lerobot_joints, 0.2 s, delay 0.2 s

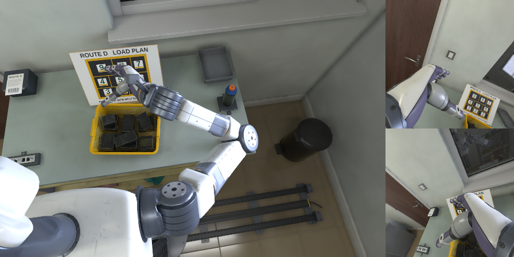R joints 44 44 -21 142 -121 74 -78, 438 -63 462, 9 90 -43, 99 -12 -4, 96, tips 15 -12 123, 21 106 124, 4 106 125, -13 107 122, -28 104 102. L joints 2 36 64 133 86 -91 55, 375 401 459, 51 -74 -43, -85 -50 -15, 96, tips 15 12 123, 21 -106 124, 4 -106 125, -13 -107 122, -28 -104 102. Torso joints 817. Base. Camera 46 -255 1052, 35 -6 -93, -15 -99 1
{"right_j1.pos": 44.4, "right_j2.pos": 43.5, "right_j3.pos": -21.2, "right_j4.pos": 142.2, "right_j5.pos": -120.7, "right_j6.pos": 73.9, "right_j7.pos": -77.8, "right_grip.pos": 100, "right_thumb_x.pos": 14.9, "right_thumb_y.pos": -12.0, "right_thumb_z.pos": 123.1, "right_index_x.pos": 21.1, "right_index_y.pos": 105.6, "right_index_z.pos": 124.2, "right_middle_x.pos": 3.9, "right_middle_y.pos": 106.3, "right_middle_z.pos": 125.3, "right_ring_x.pos": -12.5, "right_ring_y.pos": 106.7, "right_ring_z.pos": 121.6, "right_little_x.pos": -28.1, "right_little_y.pos": 104.4, "right_little_z.pos": 102.2, "left_j1.pos": 1.5, "left_j2.pos": 36.4, "left_j3.pos": 64.4, "left_j4.pos": 133.1, "left_j5.pos": 86.4, "left_j6.pos": -90.5, "left_j7.pos": 55.0, "left_grip.pos": 100, "left_thumb_x.pos": 15.0, "left_thumb_y.pos": 12.0, "left_thumb_z.pos": 123.1, "left_index_x.pos": 21.1, "left_index_y.pos": -105.6, "left_index_z.pos": 124.2, "left_middle_x.pos": 4.0, "left_middle_y.pos": -106.2, "left_middle_z.pos": 125.3, "left_ring_x.pos": -12.6, "left_ring_y.pos": -106.9, "left_ring_z.pos": 121.5, "left_little_x.pos": -28.1, "left_little_y.pos": -104.4, "left_little_z.pos": 102.2, "t1.pos": 817.5, "forward.pos": 0.0, "left.pos": 0.0, "turn_left.pos": 0.0}

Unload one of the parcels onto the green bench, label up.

{"right_j1.pos": 44.1, "right_j2.pos": 43.6, "right_j3.pos": -21.1, "right_j4.pos": 142.2, "right_j5.pos": -120.8, "right_j6.pos": 73.7, "right_j7.pos": -77.9, "right_grip.pos": 100, "right_thumb_x.pos": 14.9, "right_thumb_y.pos": -12.0, "right_thumb_z.pos": 123.1, "right_index_x.pos": 21.1, "right_index_y.pos": 105.6, "right_index_z.pos": 124.3, "right_middle_x.pos": 3.9, "right_middle_y.pos": 106.3, "right_middle_z.pos": 125.3, "right_ring_x.pos": -12.6, "right_ring_y.pos": 106.7, "right_ring_z.pos": 121.6, "right_little_x.pos": -28.1, "right_little_y.pos": 104.4, "right_little_z.pos": 102.2, "left_j1.pos": 10.4, "left_j2.pos": 38.7, "left_j3.pos": 42.7, "left_j4.pos": 130.3, "left_j5.pos": 82.5, "left_j6.pos": -82.8, "left_j7.pos": 45.0, "left_grip.pos": 100, "left_thumb_x.pos": 15.0, "left_thumb_y.pos": 12.0, "left_thumb_z.pos": 123.1, "left_index_x.pos": 21.1, "left_index_y.pos": -105.6, "left_index_z.pos": 124.2, "left_middle_x.pos": 4.0, "left_middle_y.pos": -106.2, "left_middle_z.pos": 125.3, "left_ring_x.pos": -12.6, "left_ring_y.pos": -106.9, "left_ring_z.pos": 121.5, "left_little_x.pos": -28.2, "left_little_y.pos": -104.4, "left_little_z.pos": 102.2, "t1.pos": 818.7, "forward.pos": 0.0, "left.pos": -0.1, "turn_left.pos": 0.0}
